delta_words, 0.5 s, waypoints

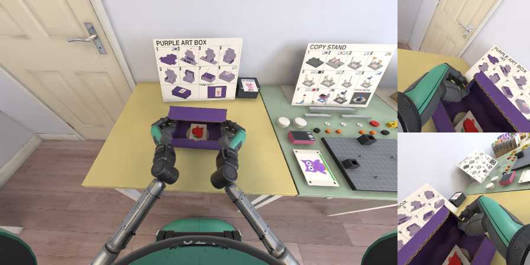R 104 399 348, -31 26 92, 94 -7 33, 1, tips 15 37 124, 21 54 126, 4 52 126, -13 49 121, -28 49 109. L -104 398 364, 41 26 88, 90 6 -44, 1, tips 16 -40 124, 21 -58 126, 5 -55 125, -12 -53 121, -27 -52 109. Base. Head 0 45. Camera 1283, 0 79 61, 100 0 0

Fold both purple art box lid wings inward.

R down 5 near 1 tipnear 1 close 1t500501499i500499500m500500500r500500500l500500500 L left 2 down 5 away 1 tipnear 1 close 1t503475489i499520491m500508496r500502499l500500500 B500500500
